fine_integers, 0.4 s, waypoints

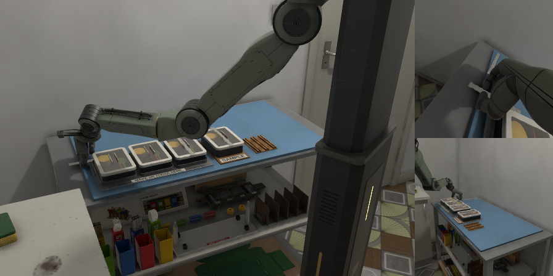R 764 230 829, 6 9 -99, 87 -50 0, 0, tips 23 42 128, 25 68 130, 8 52 83, -13 49 74. Base. Camera -414 986 1599, 55 -70 -45, -78 -62 1
76357,22958,82856,-26719,-15441,-1484,0,2263,4189,12811,2498,6786,13034,840,5176,8287,-1339,4868,7384,0,0,0

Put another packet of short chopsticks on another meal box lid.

76298,22975,83853,-26703,-15440,-1416,58,2312,4505,12705,2499,6368,12865,842,5291,7740,-1340,4992,6894,2,0,1
